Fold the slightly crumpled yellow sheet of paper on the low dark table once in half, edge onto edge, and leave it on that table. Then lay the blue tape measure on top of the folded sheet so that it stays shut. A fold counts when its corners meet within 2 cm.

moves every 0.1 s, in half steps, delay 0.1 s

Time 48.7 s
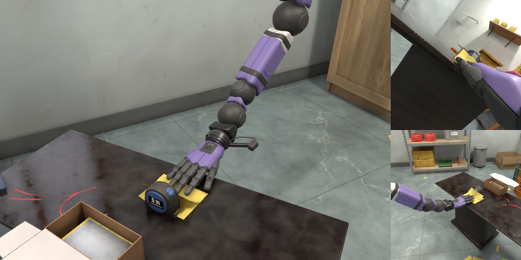C532 R503653415475588459453453426025t555604574i526640593m505650597r482642592l461620581e569569504

R509448516516500491500
R514438522517500489500
R519434529519500489500
R523430537521500487500
R525426541522500486500
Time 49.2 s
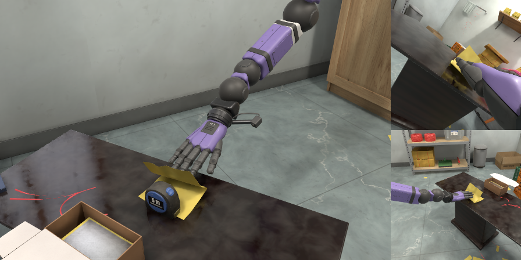C532 R506640420482594472449467420026t556604575i526640593m505649597r482642592l461620581e579568513

R527422542523500484500
R525420541524500485500
R523422537523500487500
R521428533521500487500
R514444526517500489500
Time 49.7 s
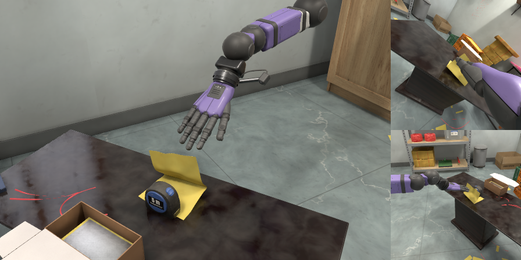C532 R513620431495599491447490416026t556603575i526640593m505649597r482642592l461620581e586567519

R508464517510500492500
R503482507505500496500
hold
hold
hold
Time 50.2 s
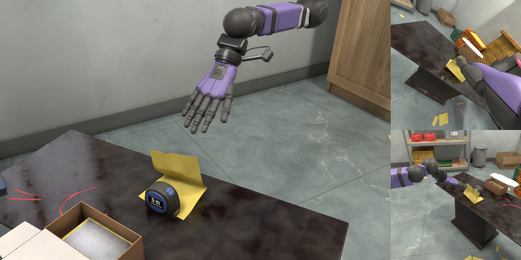C532 R515612436500600500446500416026t556603575i526640593m505649597r482642592l461620581e586567517

hold
Rt503499501i500498502
Rt518482511i500491510m500494506r500495506l500499501
Rt520454529i499479519m501481516r502462525l501483514
Rt500427542i498470521m502472520r506412515l510446520
Rt458413538i498478514m502465518r508403485l517423500
